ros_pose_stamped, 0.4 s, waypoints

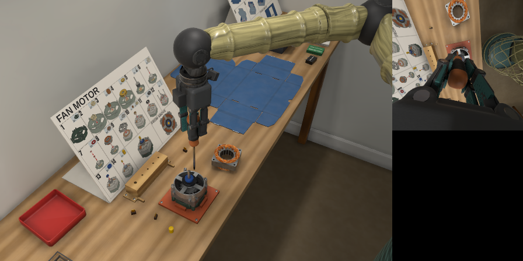R 645 -317 256, 0 -1 -100, -87 49 0, 27. Camera 277 323 921, 36 -64 -68, -87 -50 0
pose: {position: {x: 0.6455, y: -0.3167, z: 0.2559}, orientation: {x: 0.505, y: -0.863, z: 0.002, w: 0.002}}
gripper: {position: 0.0271}

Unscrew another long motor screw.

pose: {position: {x: 0.6327, y: -0.3161, z: 0.2562}, orientation: {x: 0.125, y: -0.992, z: 0.004, w: 0.003}}
gripper: {position: 0.0005}
